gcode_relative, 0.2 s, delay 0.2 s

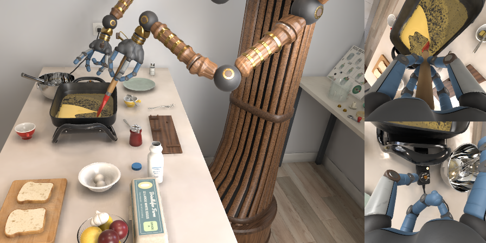R 576 -682 138, 46 10 -88, 20 -98 0, 55, tips 0 -37 179, 141 0 160, 0 38 178, 26 0 113. L 680 -279 267, 40 -25 -88, -59 -81 -4, 20, tips 0 20 178, 20 1 179, 0 -20 178, -20 0 178. Base. Camera 1450 920 844, -62 -61 -49, -73 68 8

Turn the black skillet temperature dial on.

T1 G91 G1 X0.0 Y0.0 Z0.0 A0.0 B0.0 C0.0 S55.1
T2 G91 G1 X-10.3 Y-17.1 Z3.5 A0.5 B0.8 C0.0 S5.3
